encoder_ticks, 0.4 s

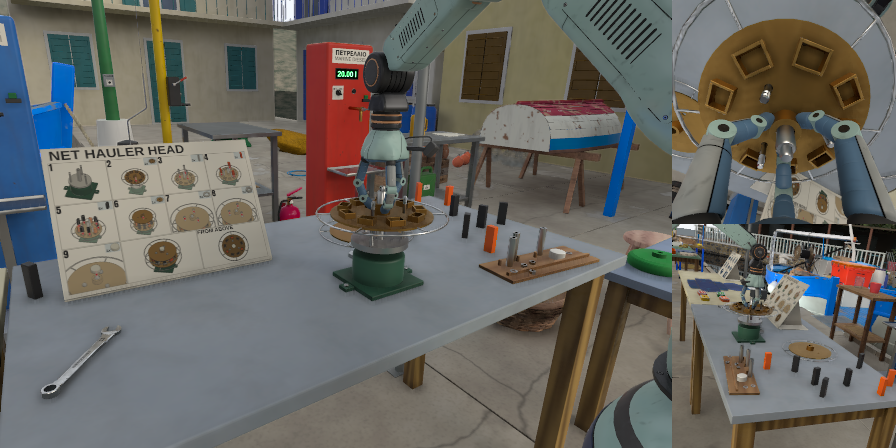R joints 17 33 81 3 59 -105, 530 -165 171, -2 1 -100, 5 100 1, 27, tips 0 -20 146, 19 13 146, -19 10 146. Torso joints 268. Base. Camera -1 500 403, 67 -67 -31, -70 -71 2
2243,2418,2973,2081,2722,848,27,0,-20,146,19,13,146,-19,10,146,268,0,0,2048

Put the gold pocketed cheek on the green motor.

2241,2447,2997,2083,2670,847,12,0,6,132,-11,-6,124,11,-7,125,268,0,0,2048
